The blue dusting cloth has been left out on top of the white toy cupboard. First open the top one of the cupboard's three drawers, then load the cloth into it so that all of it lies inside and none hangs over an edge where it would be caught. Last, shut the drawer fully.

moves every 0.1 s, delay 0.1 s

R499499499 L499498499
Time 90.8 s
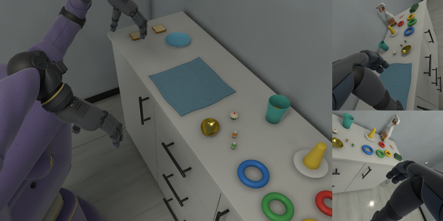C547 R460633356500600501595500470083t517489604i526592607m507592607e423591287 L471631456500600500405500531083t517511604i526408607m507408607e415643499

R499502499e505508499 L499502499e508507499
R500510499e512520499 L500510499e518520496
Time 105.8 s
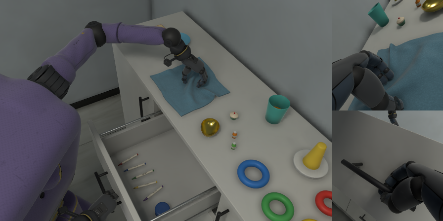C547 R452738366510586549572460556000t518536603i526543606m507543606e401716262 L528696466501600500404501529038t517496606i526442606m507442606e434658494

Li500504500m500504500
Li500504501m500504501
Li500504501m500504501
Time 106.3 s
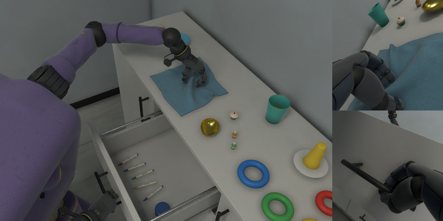C547 R452738366510586549572460556000t518536603i526543606m507543606e401716262 L528696466501600500404501529033t517496606i526447607m507447607e434658494

L497502500i500505500m500505500
Li500504500m500504500
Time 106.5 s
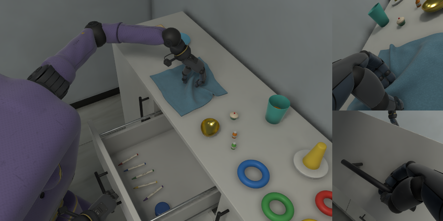C547 R452738366510586549572460556000t518536603i526543606m507543606e401716262 L528696466501600500404501529030t517496606i526450606m507450606e434658494

Li500504500m500504500
Li500504500m500504500
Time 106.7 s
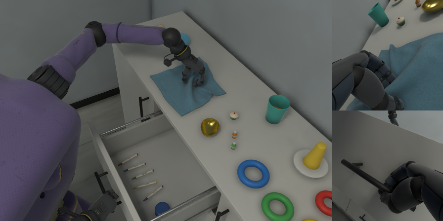C547 R452738366510586549572460556000t518536603i526543606m507543606e401716262 L528696466501600500404501529027t517496606i526453606m507453606e434658494

Li500504500m500504500
Li500504501m500504501
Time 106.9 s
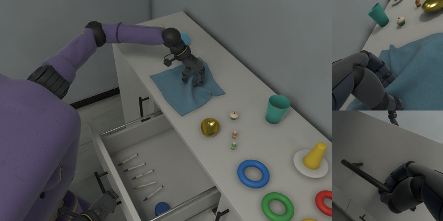C547 R452738366510586549572460556000t518536603i526543606m507543606e401716262 L528696466501600500404500529024t517495606i526456606m507456606e434658494

Lt500489500i500502499m500501500
Lt501474497i500510494m500505497
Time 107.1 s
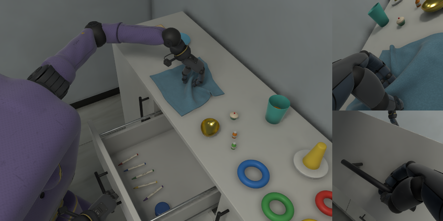C547 R452738366510586549572460556000t518536603i526543606m507543606e401716262 L528696466500600500404500529022t517495606i526458606m507458606e434658494

Lt503461491i500518488m500510494
L498502500t504462487i500521486m500512494
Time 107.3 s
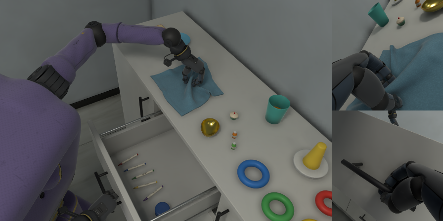C547 R452738366510586549572460556000t518536603i526543606m507543606e401716262 L528696466500600500404500529012t517488606i526460605m507460605e434658494

Li500518488m500509496
Lt504468488
hold
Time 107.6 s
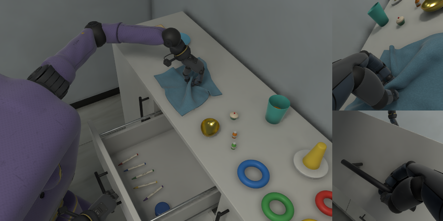C547 R452738366510586549572460556000t518536603i526543606m507543606e401716262 L528696467500600500404500529001t517480605i526463604m507463604e434658494

Lt504467487
Lt504467486m500509495
hold
Lt504467486
L499495500
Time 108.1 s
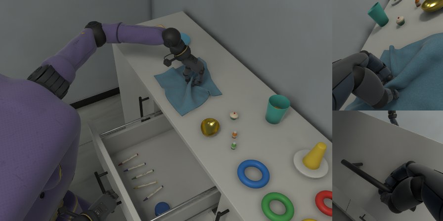C547 R452738366510586549572460556000t518536603i526543606m507543606e401716262 L528696467500600500404500529001t517479605i526463605m507463605e434658494

L498489500
L498479499
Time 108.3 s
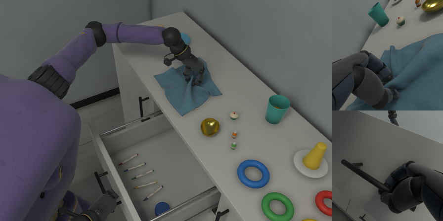C547 R452738366510586549572460556000t518536603i526543606m507543606e401716262 L528695467500600500404500529001t517479605i526463605m507463605e434658494

L498467499
L499461499
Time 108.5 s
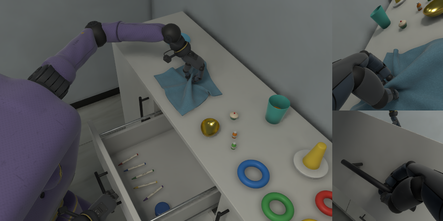C547 R452738366510586549572460556000t518536603i526543606m507543606e401716262 L528690467500600500404500529001t517479605i526463605m507463605e434658494

L499461499
L499467499
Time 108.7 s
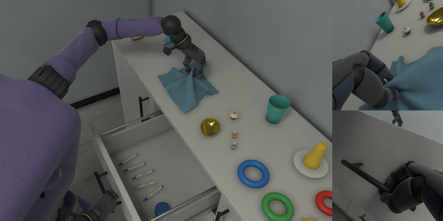C547 R452738366510586549572460556000t518536603i526543606m507543606e401716262 L528682467500600500404500529001t517479605i526463605m507463605e436656494

L499477499
L499485500
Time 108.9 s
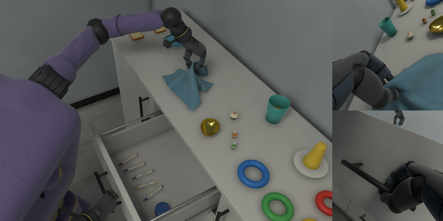C547 R452738366510586549572460556000t518536603i526543606m507543606e401716262 L528676467500600500404500529001t517479605i526463605m507463605e437654493

hold
hold
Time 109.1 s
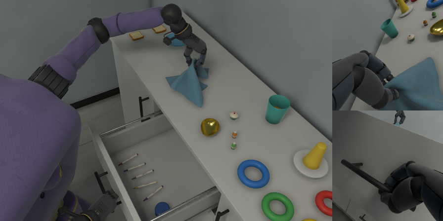C547 R452738366510586549572460556000t518536603i526543606m507543606e401716262 L528673467500600500404500529001t517479605i526463605m507463605e438653493

hold
hold
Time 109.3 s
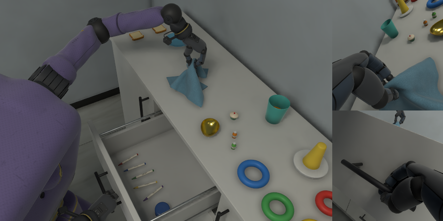C547 R452738366510586549572460556000t518536603i526543606m507543606e401716262 L528674467500600500404500529001t517479605i526463605m507463605e438653493

L498498499
L497497498
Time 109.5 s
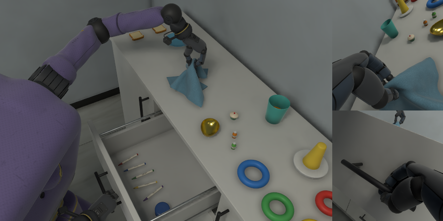C547 R452738366510586549572460556000t518536603i526543606m507543606e401716262 L528674467500600500404500529001t517479605i526463605m507463605e438653493

hold
L498497499
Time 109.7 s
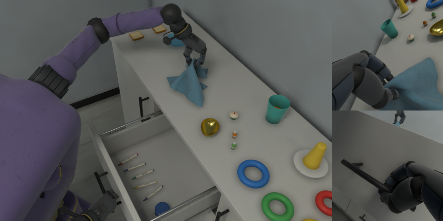C547 R452738366510586549572460556000t518536603i526543606m507543606e401716262 L528673466500600500404500529001t517479605i526463605m507463605e438653493

hold
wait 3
L497487498
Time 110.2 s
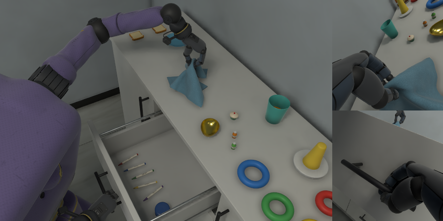C547 R452738366510586549572460556000t518536603i526543606m507543606e401716262 L528673466500600500404500529001t517479605i526463605m507463605e438653493

L495475497
L492463492500499500500
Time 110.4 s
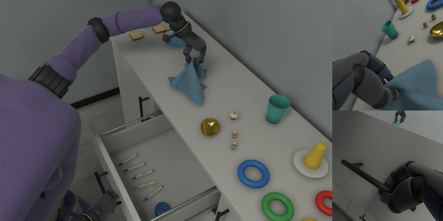C547 R452738366510586549572460556000t518536603i526543606m507543606e401716262 L527668466500600500404500529001t517479605i526463605m507463605e438652493

L488457485500498501500
L483460474500496503500
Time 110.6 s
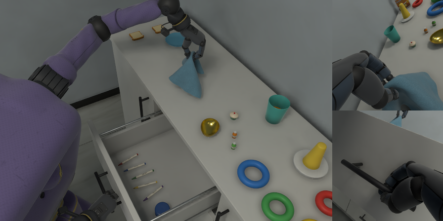C547 R452738366510586549572460556000t518536603i526543606m507543606e401716262 L525659463500600500404500527001t517479605i526463605m507463605e440649492

L480469464500493504500
L479481457500491505500
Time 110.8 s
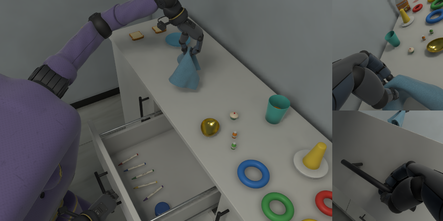C547 R452738366510586549572460556000t518536603i526543606m507543606e401716262 L522654458497600500403497524001t517479605i526463605m507463605e441647491

L478491453500490505500
L478497452500490505500e513485491
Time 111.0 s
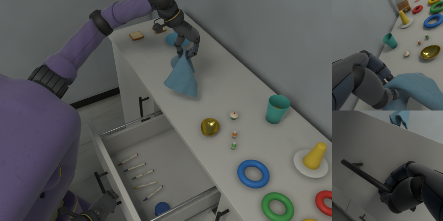C547 R452738366510586549572460556000t518536603i526543606m507543606e401716262 L517651448494600500402494517001t517479605i526463605m507463605e442644490

L478499451500490506500
L478501451500490506500
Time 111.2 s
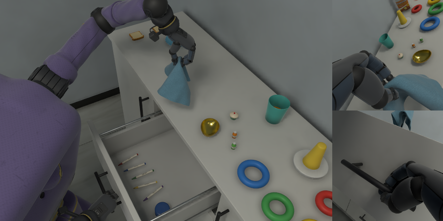C547 R452738366510586549572460556000t518536603i526543606m507543606e401716262 L512651437490599499401490509001t516479605i526463605m507463605e445641488

L478499452500489505500
L478500452500489505500
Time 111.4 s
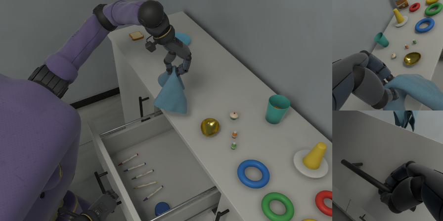C547 R452738366510586549572460556000t518536603i526543606m507543606e401716262 L507652427486599499401486501000t516479605i526463605m507463605e448636486

L479501451499490505500e520474475
L479504453499490505500e521478473
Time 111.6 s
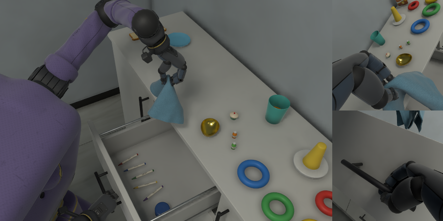C547 R452738366510586549572460556000t518536603i526543606m507543606e401716262 L502652416482598498402482493000t516479605i526463605m507463605e451630481

Rt503524486i500481488 L480511456500490505500
L484524465500491502500
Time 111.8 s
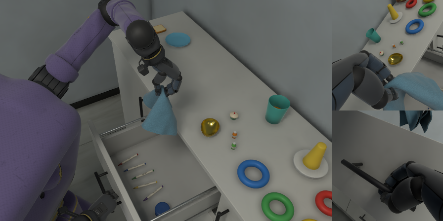C547 R452738366510586549572460556000t518536603i526543606m507543606e401716262 L498654406478598496403478486000t516479605i526463605m507463605e456625476

L490536476500493500500
L495544489500496499500
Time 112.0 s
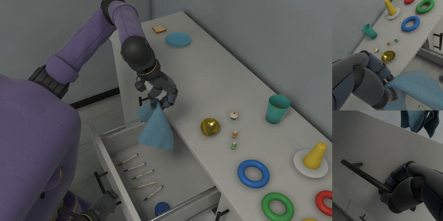C547 R452738366510586549572460556000t518537602i526543606m507543606e401716262 L495663398478597495405477478000t516479605i526463605m507463605e460621469

L498546496501498497500e512517498
L500547500501498496500e511518499
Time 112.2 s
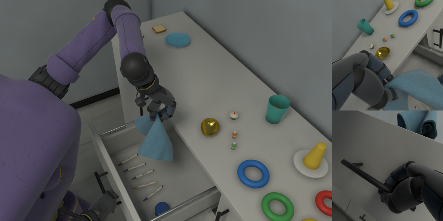C547 R452738366510586549572460556000t518536602i526543606m507543606e401716262 L494671397479598495405478477000t516479605i526463605m507463605e461622469

L501547501500498496500e510518498
L501546501501499496500
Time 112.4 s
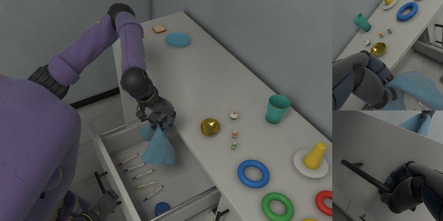C547 R452738366510586549572460556000t518536602i526543606m507543606e401716262 L495682397482598496405481475000t516479605i526463605m507463605e464627469

L501546501502498495500
L503545502502498492500
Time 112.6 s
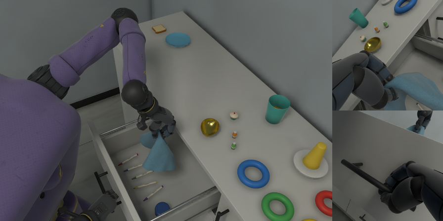C547 R452738366510586549572460556000t518536602i526543606m507543606e401716262 L496693398485599496405484474000t516479605i526463605m507463605e466630468

L504543503502498490500
L505542504503498489500e516522486
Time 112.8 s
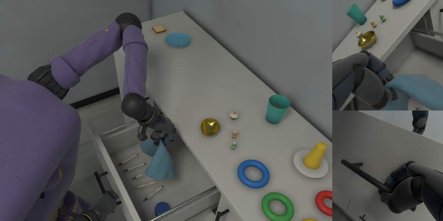C547 R452738366510586549572460556000t518536602i526543606m507543606e401716262 L497703398491600498404491472000t516479605i526463605m507463605e468633466

L506541503504499488500t505467486e518518481
L508537504503499490500e515513481
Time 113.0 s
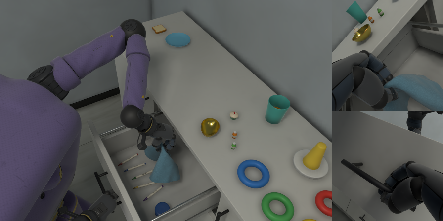C547 R452738366510586549572460556000t518537602i526543606m507543606e402716262 L499716400502600501404502471000t516479605i526463605m507463605e474640462

L510532505502499492500e512512484
L510530507502499495500
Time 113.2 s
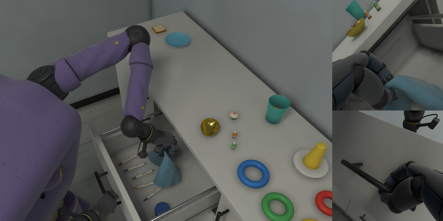C547 R452738366510586549572460556000t518536602i526543606m507543606e401716262 L501723401508600502405508470000t516479605i526463605m507463605e476642458

L511529507501500496500e508512489
L511527506501500496500e509507486
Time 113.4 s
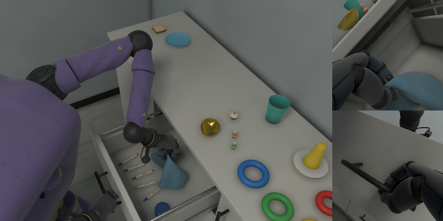C547 R452738366510586549572460556000t518536602i526543606m507543606e401716262 L503729402510599503405510470000t516479605i526463605m507463605e477644457

L511525506501500497500e508510486
L510522505501500497500e505515493
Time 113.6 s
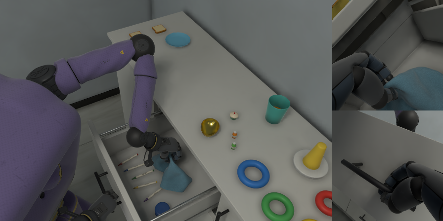C547 R452738366510586549572460556000t518536602i526543606m507543606e401716262 L506735403512599504405513470000t516479605i526463605m507463605e479646454

L507517505e503513495
L503508502
